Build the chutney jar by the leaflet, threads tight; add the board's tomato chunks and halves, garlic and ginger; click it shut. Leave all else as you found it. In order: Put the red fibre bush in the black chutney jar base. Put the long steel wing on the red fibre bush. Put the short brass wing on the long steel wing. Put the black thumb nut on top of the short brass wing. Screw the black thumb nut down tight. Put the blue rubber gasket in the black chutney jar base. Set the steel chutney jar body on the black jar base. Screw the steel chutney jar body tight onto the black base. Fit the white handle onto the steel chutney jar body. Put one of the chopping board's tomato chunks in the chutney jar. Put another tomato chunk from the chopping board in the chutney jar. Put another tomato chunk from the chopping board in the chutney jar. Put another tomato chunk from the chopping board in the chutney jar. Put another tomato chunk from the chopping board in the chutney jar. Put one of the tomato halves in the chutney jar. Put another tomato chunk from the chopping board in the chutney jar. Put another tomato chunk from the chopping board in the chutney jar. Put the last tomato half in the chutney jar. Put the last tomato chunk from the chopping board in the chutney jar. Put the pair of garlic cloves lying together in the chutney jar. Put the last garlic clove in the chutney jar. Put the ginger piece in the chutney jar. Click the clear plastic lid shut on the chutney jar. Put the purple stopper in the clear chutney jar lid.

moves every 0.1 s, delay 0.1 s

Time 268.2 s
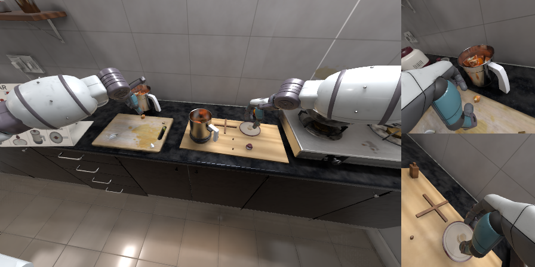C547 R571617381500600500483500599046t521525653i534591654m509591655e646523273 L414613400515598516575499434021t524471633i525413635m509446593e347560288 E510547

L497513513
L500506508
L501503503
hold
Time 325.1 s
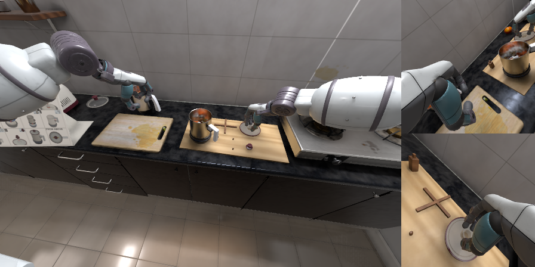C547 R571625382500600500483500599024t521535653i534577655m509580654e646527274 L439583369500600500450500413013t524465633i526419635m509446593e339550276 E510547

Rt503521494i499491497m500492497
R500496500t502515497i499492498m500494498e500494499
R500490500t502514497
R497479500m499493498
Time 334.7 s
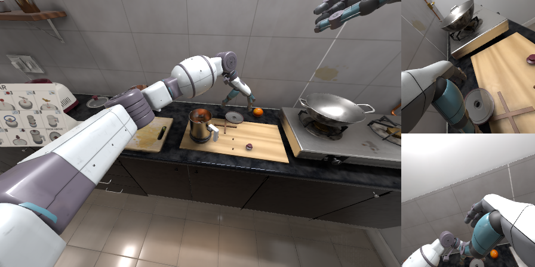C547 R577510354431557545542480589051t521522653i534594655m509594654e667520215 L552612405491600502400491500119t521520648i530364651m506364652e443563340 E510547

Le494473505
Le495472504
Le497472503
Le499473503
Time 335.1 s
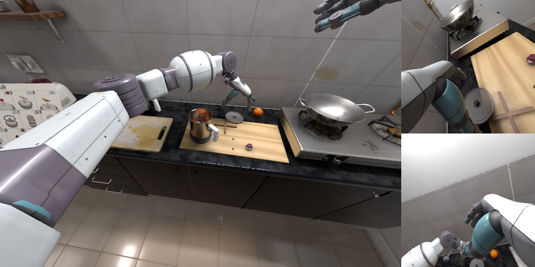C547 R577510354431557545542480589051t521522653i534594655m509594654e667520215 L552612404491600502400491500119t521520648i530364651m506364652e441551342 E510547

Le499473502
L499500501e501473502
Le501480501
hold
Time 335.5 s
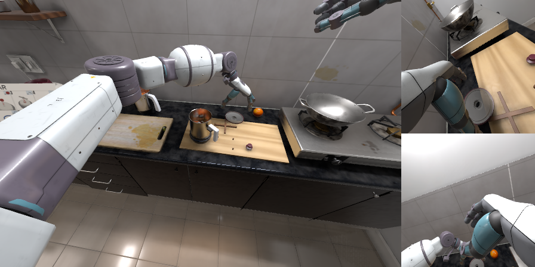C547 R577510354431557545542480589051t521522653i534594655m509594654e667520215 L552612405491600502400491500119t521520648i530364651m506364652e442541343 E510547

hold
hold
hold
L500501500
L501509500
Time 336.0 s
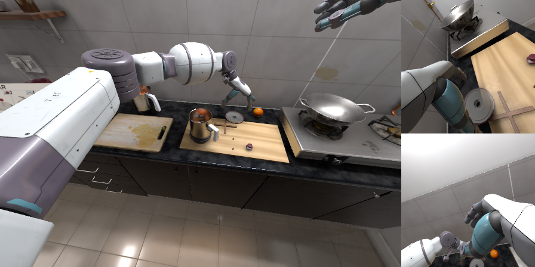C547 R577510354431557545542480589051t521522653i534594655m509594654e667520215 L552612405491600502400491500119t521520648i530364651m506364652e442540343 E510547

L501519500
R500500500 L501524500
L501524500e503510499
L501521500
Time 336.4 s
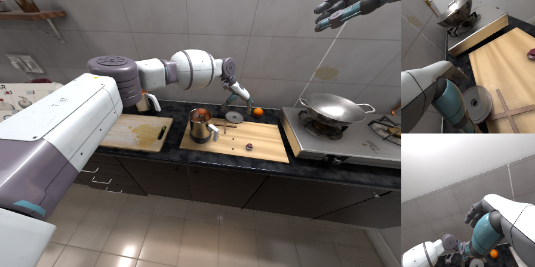C547 R577510353431557545542480589051t521522653i534594655m509594654e667520215 L553622405491600501400491500119t521520648i530364651m506364652e443545342 E510547

L500519500
L500516500
L500512500
L500510500
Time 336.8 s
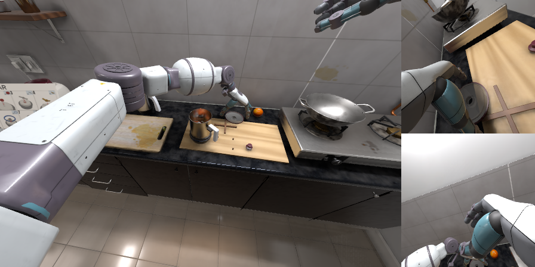C547 R577510353431557545542480589051t521522653i534594655m509594654e667520215 L553628405491600502400491500119t521520648i530364651m506364652e444549342 E510547

L499509500
L500506500
hold
hold
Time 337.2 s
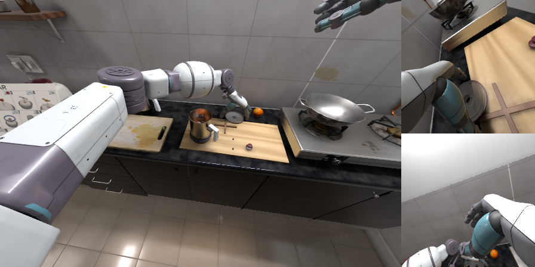C547 R577510354431557545542480589051t521522653i534594655m509594654e667520215 L553630405491600502400491500119t521520648i530364651m506364652e444551342 E510547

hold
Lt500498502i500507503m500504502
Lt500497503i500508504m500506503
Lt500496503
Lt500494503i500505502m500507502
L499502500t500493502i500505501m500507501
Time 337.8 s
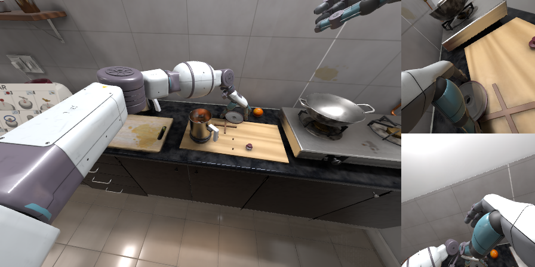C547 R577510354431557545542480589051t521522653i534594655m509594654e667520215 L553630405492600502400492500119t521517651i530372654m506367654e444551342 E510547

Lt500494502i500504500
hold
Lt500496501i500504500
Lt500494501i500505500
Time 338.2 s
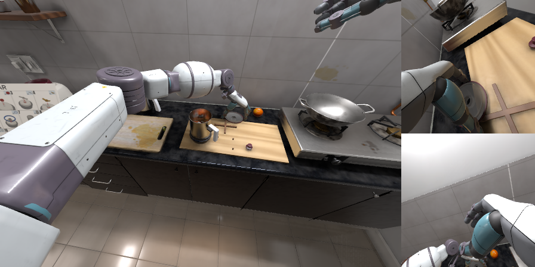C547 R577510354431557545542480589051t521522653i534594655m509594654e667520215 L553630405492600502400492500116t521510653i530378655m506370654e444551342 E510547

Lt500495500i500505500
Lt500501500i500499500
Lt500497501i500502501m500500501
Lt500491502i500505501m500501500
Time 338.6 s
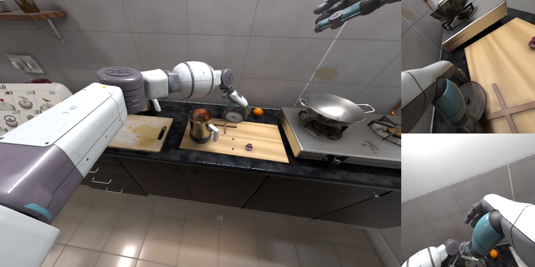C547 R577510354431557545542480589051t521522653i534594655m509594654e667520215 L553630405492600502400492500114t521509653i530379654m506370654e444551342 E510547

Lt500487502i500509501m500503500
Lm500504501
Lm500505501
Li499509501
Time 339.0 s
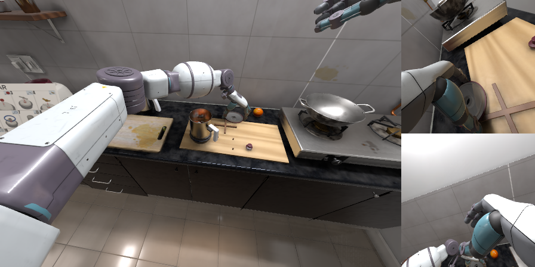C547 R577510354431557545542480589051t521522653i534594655m509594654e667520215 L553630405492600502400492500109t521505654i530379654m506371654e444551342 E510547

Lt501490501i499511501m500505501
hold
L499500500
L499496500
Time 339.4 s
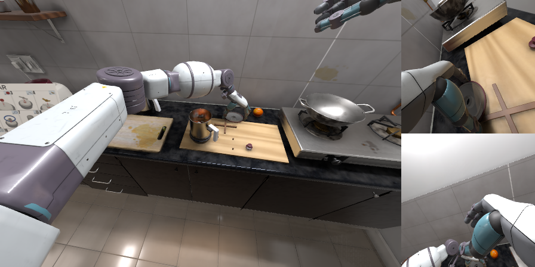C547 R577510354431557545542480589051t521522653i534594655m509594654e667520215 L553630405492600502400492500108t521505653i530380654m506373654e444551342 E510547

L499491500
L500486500
L500481498e498485501
L500475496
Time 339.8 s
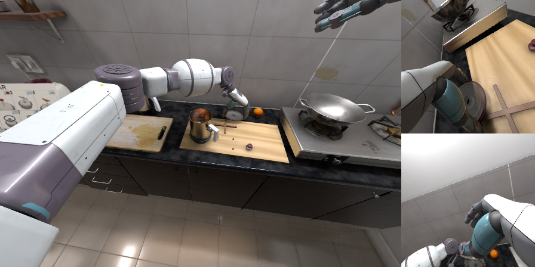C547 R577510354431557545542480589051t521522653i534594655m509594654e667520215 L553625404491600502400491500107t521505653i530380654m506375655e443548342 E510547

L499470495
L499470494
L499469495e493481500
L499468495e494479500
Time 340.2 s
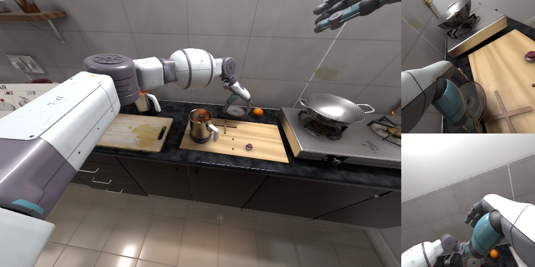C547 R577510354431557545542480589051t521522653i534594655m509594654e667520215 L552613402491600502400491500107t521505653i530380654m506375655e440540343 E510547

L499469495e495482500
L500469494e494484499
L500474496e496486499
L499485498
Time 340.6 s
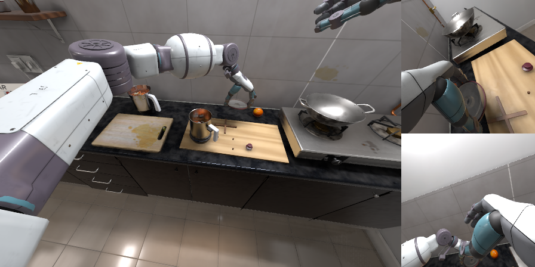C547 R577510353431557545542480589051t521522653i534594655m509594654e667520215 L552599400491600502400491500107t521505653i530380654m506375655e437533342 E510547

L500495499
L500500500
hold
hold
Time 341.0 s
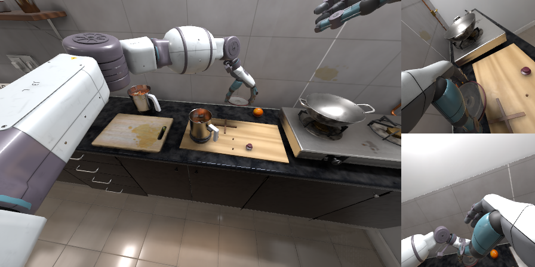C547 R577510354431557545542480589051t521522653i534594655m509594654e667520215 L552598400491600502400491500107t521505653i530380654m506375655e437532342 E510547

hold
L505498492495496497500
L510497485490492493500
L512496481487489491500
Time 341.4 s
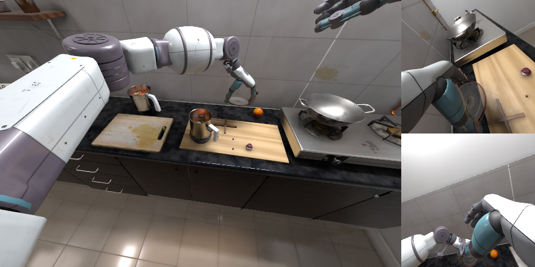C547 R577510353431557545542480589051t521522653i534594655m509594654e667520215 L554597396495600494400495495107t521505653i530380654m506375655e436534342 E510547

L512494480485489491500
L513492479483488490500e490509499
L513489479482487490500
L512485479481487490500
